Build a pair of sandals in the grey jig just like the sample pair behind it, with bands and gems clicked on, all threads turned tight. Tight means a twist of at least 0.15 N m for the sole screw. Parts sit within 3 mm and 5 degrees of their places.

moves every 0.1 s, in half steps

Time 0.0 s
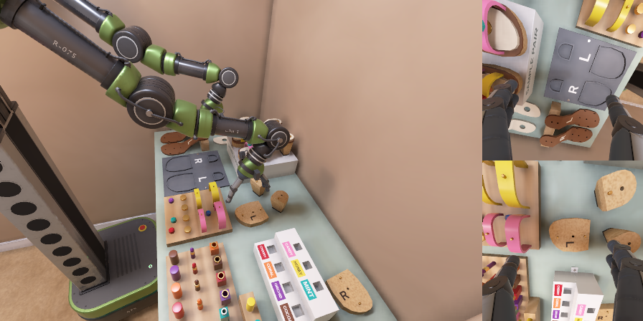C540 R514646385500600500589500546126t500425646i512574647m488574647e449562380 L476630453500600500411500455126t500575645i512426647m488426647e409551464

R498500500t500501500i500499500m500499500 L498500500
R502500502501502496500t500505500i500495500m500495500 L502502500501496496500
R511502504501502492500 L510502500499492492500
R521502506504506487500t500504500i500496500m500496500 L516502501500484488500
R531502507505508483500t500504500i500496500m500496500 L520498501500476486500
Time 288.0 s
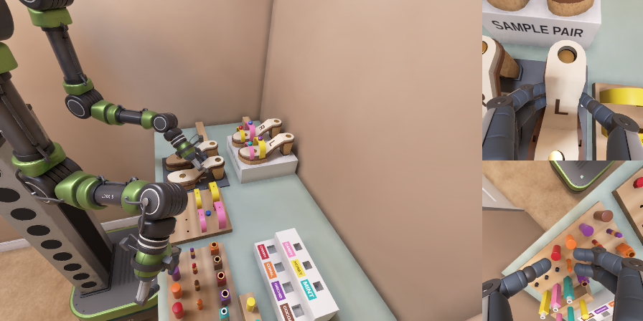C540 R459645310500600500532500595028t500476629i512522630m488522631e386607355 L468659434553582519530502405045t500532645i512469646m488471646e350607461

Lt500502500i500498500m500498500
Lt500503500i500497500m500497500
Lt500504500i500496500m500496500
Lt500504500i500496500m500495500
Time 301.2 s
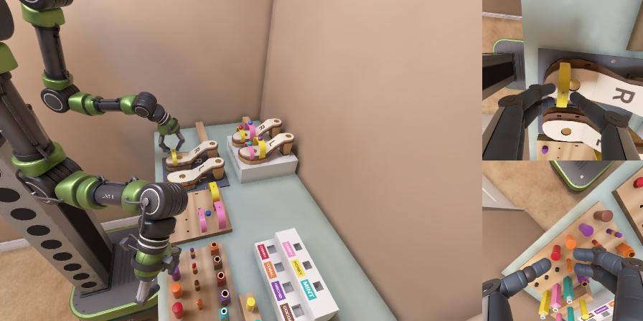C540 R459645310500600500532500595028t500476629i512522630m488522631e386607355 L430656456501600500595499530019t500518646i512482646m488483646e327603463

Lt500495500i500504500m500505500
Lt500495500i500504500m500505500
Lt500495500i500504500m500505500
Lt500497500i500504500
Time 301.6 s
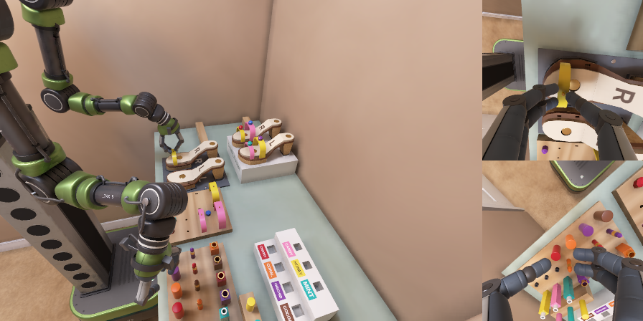C540 R459645310500600500532500595028t500476629i512522630m488522631e386607355 L430656457501600500595499530008t500512646i512487646m488488647e327603463

Lt500496498i500502499m500502499
Lt500490495i500507497m500508497
Lt500501500i500502500m500501500
L500506500t500503502m500499501
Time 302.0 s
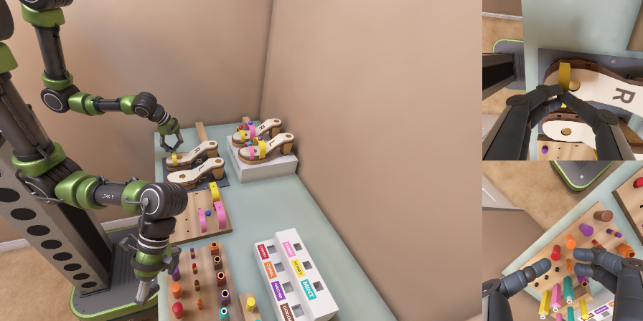C540 R459645310500600500532500595028t500476629i512522630m488522631e386607355 L430656457501600500595499530000t500506643i512492645m488493645e327603463

L500512500
L500516500t500502501i500499501
L498522500
L498526500m500498501
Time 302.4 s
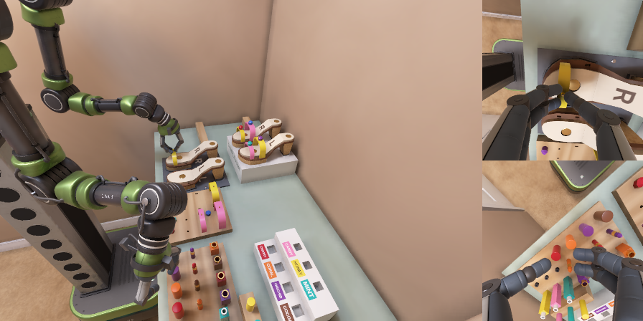C540 R459645310500600500532500595028t500476629i512522630m488522631e386607355 L430657456501600500595499530003t500511645i512491645m488492645e328603463

L498528500
L500528500i500498502m500497502
Lt500499500i500497502
Lt500495498i500501501m500500501
Lm500501500
hold
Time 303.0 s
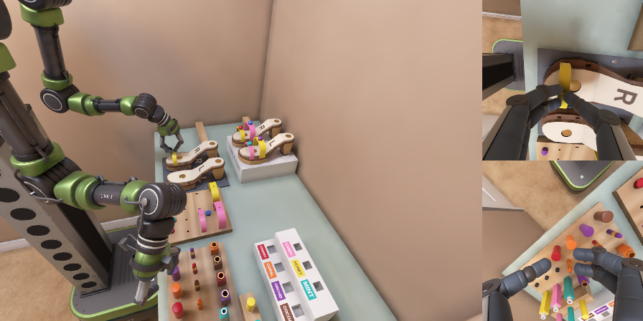C540 R459645310500600501532500595028t500476629i512522630m488522631e385607355 L430658456501600500595499530001t500510645i512491644m488492644e328603463

Li500501501
L500524500
L500508500
L500490500
L508468492
L518448478
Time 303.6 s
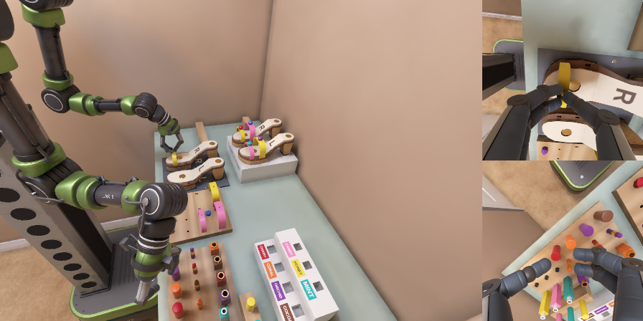C540 R459645310499600500532500595028t500476629i512522630m488522631e386607355 L430656456500600500595500530000t500508644i512492645m488492645e328603463

L538442448t500504500i500496500m500495501
L558454420t500514502i500487501m500487502
L575472396t500520502i500482501m500482502
L585486384t500516501m500485501
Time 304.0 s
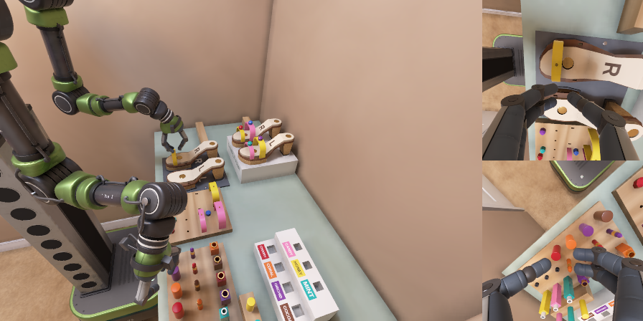C540 R459645310500600500532500595028t500476629i512522630m488522631e386607355 L438648446501600500595499530020t500519645i512481646m488482647e339605464

L589494380
L589498378
L589500378
L589500378i500499500
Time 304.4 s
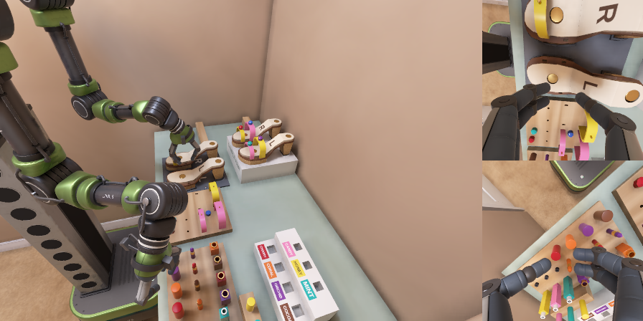C540 R459645310500600500532500595028t500476629i512522630m488522631e386607355 L453647427500600500595499530037t500528645i512474646m488473647e359607458

L589500378
L589500380
L589500380
L589500380
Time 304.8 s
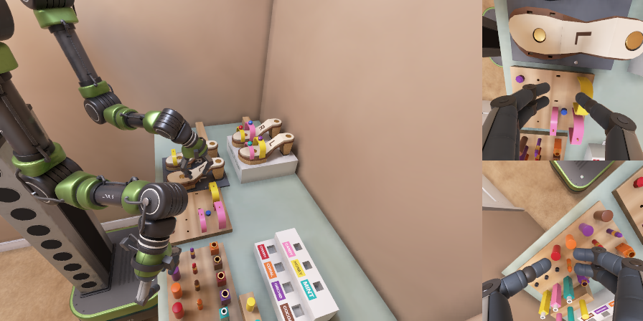C540 R459645310500600500532500595028t500476629i512522630m488522631e386607355 L467647407500600500595500530038t500528645i512473646m488473647e377603446

L589500378
L587502380
L581504390
L571510404
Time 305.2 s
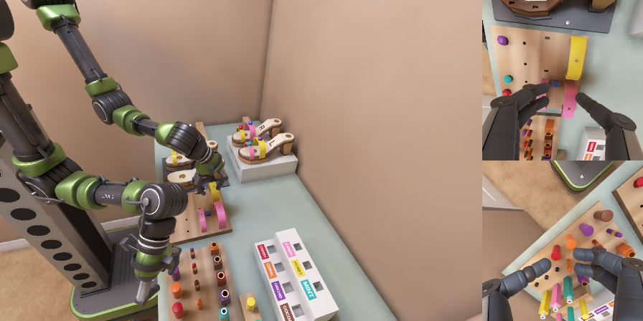C540 R459645310500600500532500595028t500476629i512522630m488522631e386607355 L482648388500600500595500530038t500528645i512473646m488473647e394594432

L550516432
L530520458
L512518480
hold
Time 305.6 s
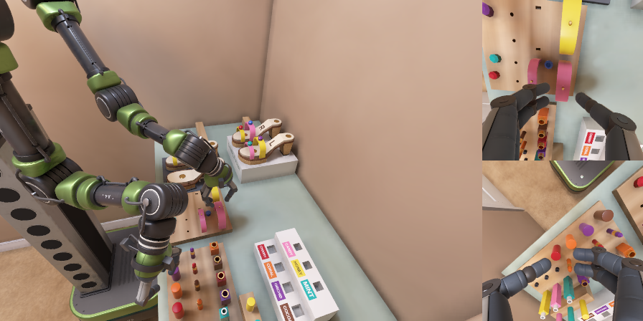C540 R459645310499600500532500595028t500476629i512522630m488522631e386607355 L489650378500600500595500530038t500528645i512473646m488473647e403586424

L500504498500502500500
hold
L498500502
hold
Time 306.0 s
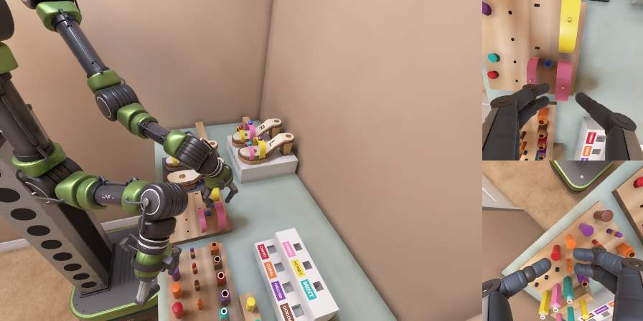C540 R459645310499600501532500595028t500476629i512522630m488522631e386607355 L489650378500600500596500529038t500528645i512473646m488473647e403586424

hold
L496512502
L496524504
L496538504
L498544502
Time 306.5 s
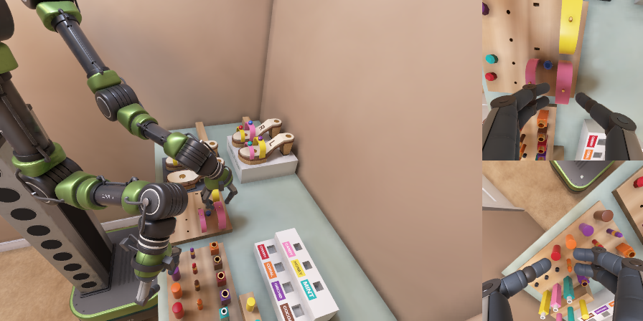C540 R459645310499600501532500595028t500476629i512522630m488522631e386607355 L489653379500600500596500529038t500528645i512473646m488473647e403586424

L498540502
L498532500
hold
L498510500
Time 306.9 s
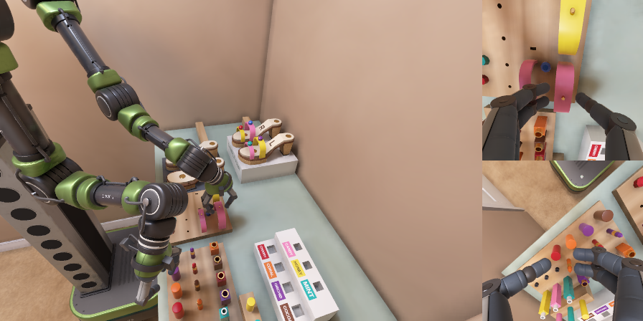C540 R459645310499600500532500595028t500476629i512522630m488522631e386607355 L489659379500600500596500529038t500528645i512473646m488473647e404585423

hold
Lt500496500i500504500m500505500
Lt500489500i500512500m500512500
Lt500489500m500512500
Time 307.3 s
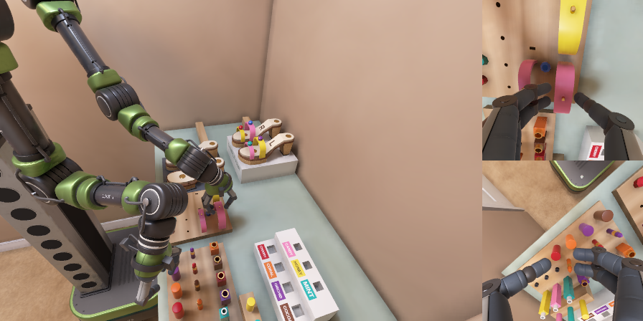C540 R459645310499600501532500595028t500476629i512522630m488522631e386607355 L489659378500600500596500529029t500524645i512477647m488477647e404585423

Lt500497500i500501500m500502500
Lt500496498i500502498m500504498
L498502502t500489495i500508497m500509496
Lt500484493i500513495m500513495
